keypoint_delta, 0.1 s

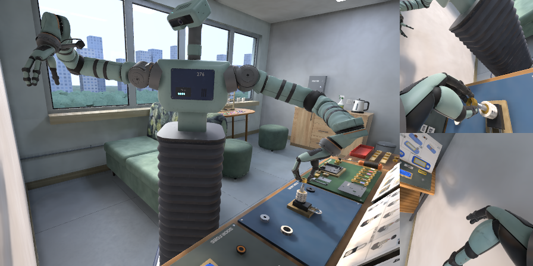R -470 22 644, 0 100 0, -3 0 -100, 81, tips 13 -10 103, 18 89 104, 3 90 105. L 358 304 623, 0 100 -1, 98 0 -18, 13, tips 13 -25 104, 20 -51 106, 5 -52 105. Base. Camera 421, 1 25 97, 100 -4 0

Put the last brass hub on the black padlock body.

R500500500500500501500500501 L502500499489499504514499502t502489497i498507498m501505498 B500500500
